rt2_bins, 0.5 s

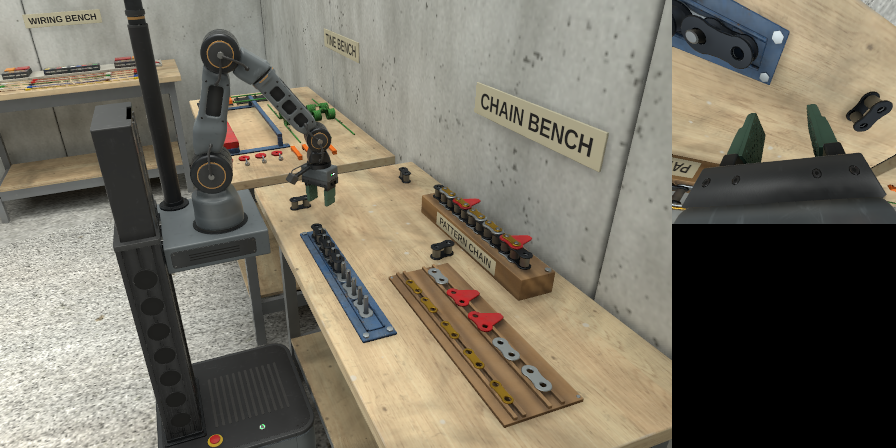R 355 -45 96, 0 -1 -100, -56 83 -1, 53. Base. Camera -35 -1404 770, 27 84 -47, 95 -32 -4

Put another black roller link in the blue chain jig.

0 128 195 127 128 129 60 110 128 128 128
